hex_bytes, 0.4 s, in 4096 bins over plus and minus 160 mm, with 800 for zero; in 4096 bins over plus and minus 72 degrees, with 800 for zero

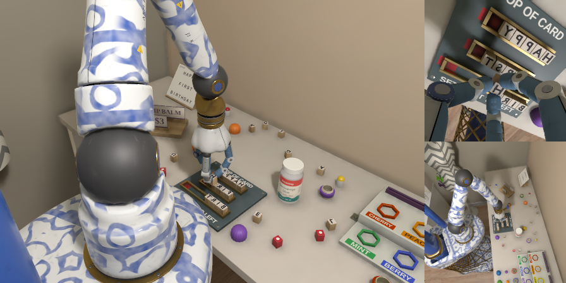R 0 560 677, 1 100 0, 71 -1 -70, 12, tips 0 -12 145, 14 6 146, -14 6 146. Base. Camera 1361, 0 56 83, 100 0 0

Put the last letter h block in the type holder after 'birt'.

6A17F785180A800821FFF800800800800800800800800800800800800
